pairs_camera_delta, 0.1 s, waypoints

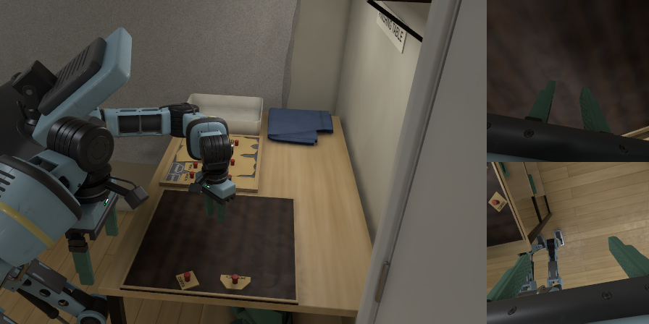R -243 153 742, -3 86 50, -7 50 -86, 110. L -78 146 1198, -3 86 51, -69 -39 61, 35. Base. Camera 809, 3 -86 -50

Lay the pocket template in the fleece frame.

R: position x=+0 y=+0 z=+0 rotation rx=+0.1 ry=+0.0 rz=+0.0 | L: position x=+18 y=+29 z=-51 rotation rx=-0.3 ry=-0.3 rz=-0.6 | base forward=+0 left=+0 turn_left=+0.0
